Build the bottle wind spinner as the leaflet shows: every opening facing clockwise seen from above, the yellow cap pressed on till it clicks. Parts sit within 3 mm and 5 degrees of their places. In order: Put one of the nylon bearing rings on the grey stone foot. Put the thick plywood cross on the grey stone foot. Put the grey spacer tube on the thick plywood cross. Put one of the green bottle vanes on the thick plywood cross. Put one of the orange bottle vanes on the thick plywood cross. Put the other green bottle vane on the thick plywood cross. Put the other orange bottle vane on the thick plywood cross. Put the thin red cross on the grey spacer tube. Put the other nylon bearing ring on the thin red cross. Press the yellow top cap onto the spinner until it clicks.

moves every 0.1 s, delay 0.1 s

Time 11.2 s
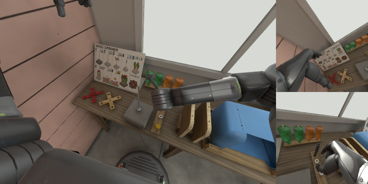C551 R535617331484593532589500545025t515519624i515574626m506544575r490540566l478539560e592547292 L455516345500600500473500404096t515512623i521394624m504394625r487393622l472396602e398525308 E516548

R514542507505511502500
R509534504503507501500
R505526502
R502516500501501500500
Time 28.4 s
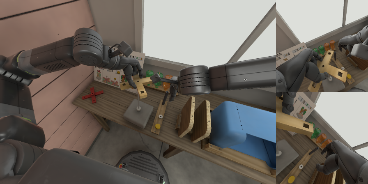C551 R540596324500600499523501597023t515520624i515573625m506543574r490541566l479539560e604517276 L499576327533593483454500411024t515480624i516426625m506455563r490457556l478459551e395551311 E516548

hold
hold
L500502498500500501500
L500505498501500502500e499498500
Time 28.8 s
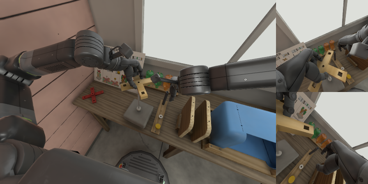C551 R540595324500600499523500597023t515520624i515573625m506543574r490541566l479539560e604517276 L500576327533593483454500411024t515480624i516426625m506455563r490457556l478459551e395551311 E516548

L500507498t503479495
L500506499
hold
hold
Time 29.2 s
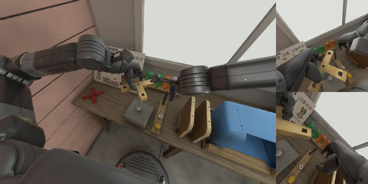C551 R540596324500600500523500597023t515520624i515573625m506543574r490541566l479539560e604517276 L500579327532593484454500411024t515480624i516426625m506455563r490457556l478459551e395551311 E516548

hold
L501507499
L500516499
L500528498
L500536498
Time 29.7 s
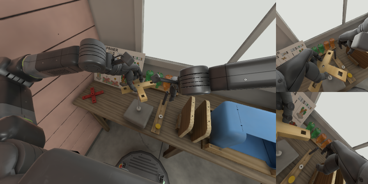C551 R540596324500600500523500597023t515520624i515573625m506543574r490541566l479539560e604517276 L499582327532593484454500411024t516480624i516426625m506455563r490457556l478459551e395553311 E516548

L501544498
L501547499
L500549499e499519495
L500549499
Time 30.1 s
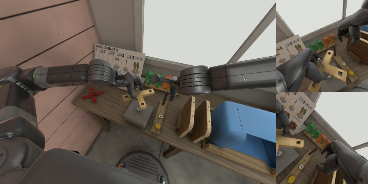C551 R540596324500600499523500597023t515520624i515573625m506543574r490541566l479539560e604517276 L500599327532593483454500411024t516480624i516426625m506455563r490457556l478459551e394561309 E516548

L500548499
L501546498
L501537499
L501526499
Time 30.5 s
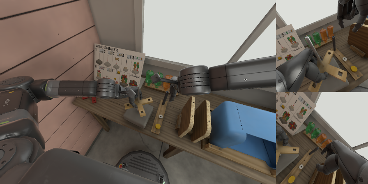C551 R540595324500600500523500597023t515520624i515573625m506543574r490541566l479539560e604517276 L499618327532593483454500411024t516480624i516426625m506455563r490457556l478459551e394569307 E516548

L500518499
L500512499
L500506499
hold
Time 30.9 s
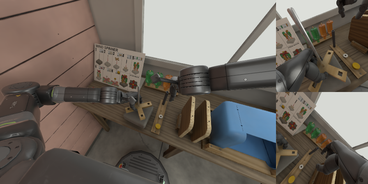C551 R540595324500600499523500597023t515520624i515573625m506543574r490541566l479539560e604517276 L499627327532593484454500411024t516480624i516426625m506455563r490457556l478459551e394573306 E516548

Lt502486498i500515497
Lt502491499i500510498
hold
hold
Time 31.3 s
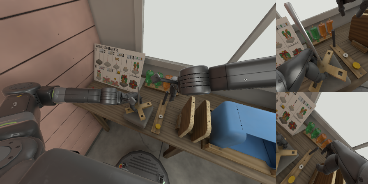C551 R540596324500600499523500597023t515520624i515573625m506543574r490541566l479539560e604517276 L499628327532593484454500411025t516481624i515426625m506455563r490457556l478459551e394574306 E516548

Rt500499500i500502501m500500501
Rt499492501i501509502m500501510
Rt499481501i503520501m499515535
Rt500473500i506526499m499537548
Rt500475497m499558539 Lt500490498
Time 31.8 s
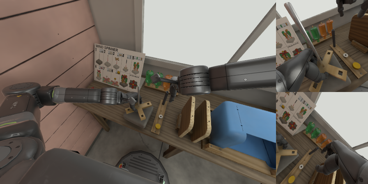C551 R540596324500600499523500597036t515513625i516583627m506544586r490541566l479539560e604517276 L499628327532593484454500411025t516481624i515426625m506455563r490457556l478459551e394574306 E516548

Rt501484497i506512498m501545518
Ri504506498m502527502
Ri502504499m502512499
hold
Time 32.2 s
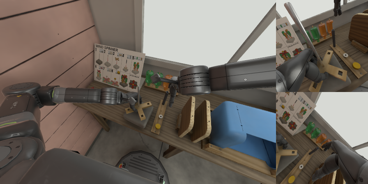C551 R540596324500600499523501597096t515489623i523604625m506599625r490541566l479539560e604517276 L499628327532593484454500411025t516481624i515426625m506455563r490457556l478459551e394574306 E516548

Lt500490499i502511498
R500500501501501501500t500509501i500491501m500493500 Lt500493499i501507499
R500503506501505503500t500515501i500488501m500487500 Lt500499500i500501500
R501507511502509505500t500516501i500488500m500487500 L501498499t500501500i499499500
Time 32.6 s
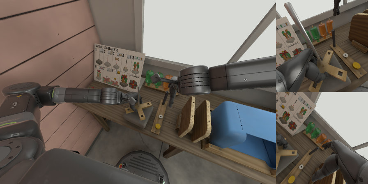C551 R540596324500600500523500597096t515489623i523604625m507604625r490541566l479539560e604518276 L499628327532593484454500411025t516481624i515426625m506455563r490457556l478459551e394574306 E516548

R502511516502513507500t499513500i500489500m500487500 Lt501502500i500499500
R503514518503516508500t499513500i500487500m500487500 L501497499t501502500i500498500
R503517518504518509500t500514500i500486500m500488500 Lt500502500i500498500
R505518515506518509500t500513500i500488500m500488500 L499494500t500505500i500495500m500501503r500502502l500501502
